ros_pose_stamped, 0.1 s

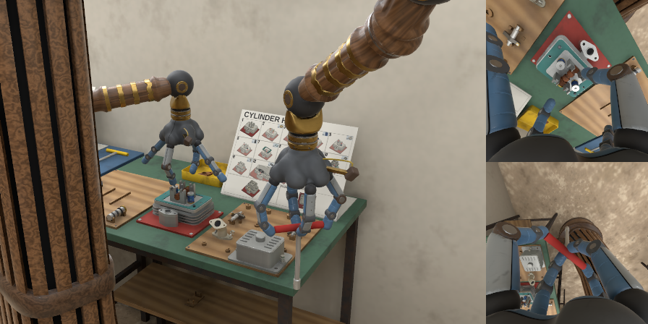R 315 -352 238, 0 0 -100, -91 42 0, 103, tips 0 -61 178, 14 0 178, 0 61 178, -13 0 178. L 411 263 132, -1 0 -100, -92 -38 1, 82, tips 0 51 179, 144 0 160, 0 -51 179, -146 0 158. Base. Camera -448 -1131 807, 58 73 -36, 79 -62 0
right_pose: {position: {x: 0.3147, y: -0.3523, z: 0.2385}, orientation: {x: 0.538, y: -0.843, z: -0.001, w: 0.001}}
right_gripper: {position: 0.1029}
right_thumb: {thumb_x: 0.0000, thumb_y: -0.0611, thumb_z: 0.1779}
right_index: {index_x: 0.0143, index_y: -0.0005, index_z: 0.1778}
right_middle: {middle_x: -0.0003, middle_y: 0.0614, middle_z: 0.1778}
right_ring: {ring_x: -0.0134, ring_y: -0.0002, ring_z: 0.1780}
left_pose: {position: {x: 0.4112, y: 0.2629, z: 0.1324}, orientation: {x: 0.831, y: -0.556, z: -0.002, w: 0.002}}
left_gripper: {position: 0.0822}
left_thumb: {thumb_x: 0.0000, thumb_y: 0.0511, thumb_z: 0.1793}
left_index: {index_x: 0.1436, index_y: 0.0000, index_z: 0.1597}
left_middle: {middle_x: 0.0002, middle_y: -0.0507, middle_z: 0.1790}
left_ring: {ring_x: -0.1457, ring_y: 0.0000, ring_z: 0.1578}
base: {forward: 0.0000, left: 0.0000, turn_left: 0.000}

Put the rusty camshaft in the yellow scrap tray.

right_pose: {position: {x: 0.3149, y: -0.3523, z: 0.2389}, orientation: {x: 0.538, y: -0.843, z: -0.001, w: 0.000}}
right_gripper: {position: 0.0882}
right_thumb: {thumb_x: 0.0010, thumb_y: -0.0312, thumb_z: 0.1689}
right_index: {index_x: -0.0206, index_y: -0.0005, index_z: 0.1508}
right_middle: {middle_x: 0.0012, middle_y: 0.0204, middle_z: 0.1638}
right_ring: {ring_x: 0.0187, ring_y: 0.0008, ring_z: 0.1549}
left_pose: {position: {x: 0.4080, y: 0.2601, z: 0.1101}, orientation: {x: 0.832, y: -0.555, z: -0.002, w: 0.001}}
left_index: {index_x: 0.1464, index_y: 0.0000, index_z: 0.1572}
left_middle: {middle_x: 0.0002, middle_y: -0.0507, middle_z: 0.1789}
left_ring: {ring_x: -0.1454, ring_y: 0.0000, ring_z: 0.1585}
base: {forward: 0.0001, left: 0.0000, turn_left: 0.000}
